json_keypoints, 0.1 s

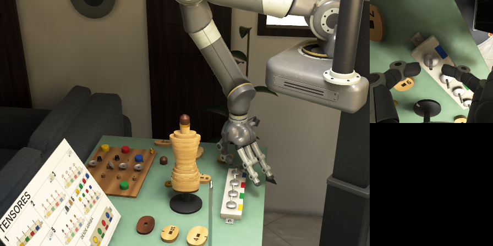R 295 67 52, 0 0 -100, -98 19 0, 36, tips 0 -31 158, 30 122 159, 0 28 160, -30 123 159. Base. Camera -520 1336 981, 56 -69 -45, -78 -63 -1
{"arm": {"points": [295.7, 67.2, 172.4, 323.0, 61.8, 52.3, 267.9, 72.6, 52.4], "thumb": [0.0, -31.1, 157.9], "index": [30.3, 122.1, 159.3], "middle": [0.0, 28.4, 159.8], "ring": [-30.3, 122.8, 158.7]}, "base": [0.0, 0.0, 0.000]}

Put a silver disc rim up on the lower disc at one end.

{"arm": {"points": [313.8, 71.1, 201.4, 341.1, 64.3, 81.4, 286.4, 78.0, 81.4], "thumb": [0.0, -30.7, 158.0], "index": [30.3, 125.7, 155.8], "middle": [0.0, 28.2, 159.7], "ring": [-30.3, 124.9, 156.7]}, "base": [-0.2, 0.0, 0.000]}
